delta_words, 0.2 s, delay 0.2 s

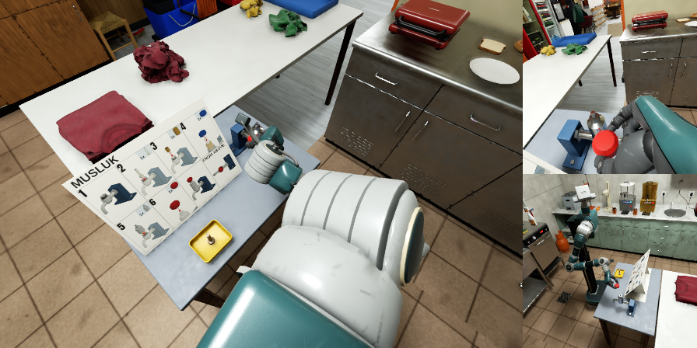R -19 535 469, -49 71 51, 72 0 69, 21, tips 15 21 124, 15 70 125, 6 45 63, -10 41 57, -22 41 52. Base. Head -57 57. Camera 729, 0 84 54, 100 0 0

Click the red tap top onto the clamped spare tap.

R right 5 up 36 away 64 ccw 10 close 15t502517496i503482495m500500500r500501499l500500499 E500500
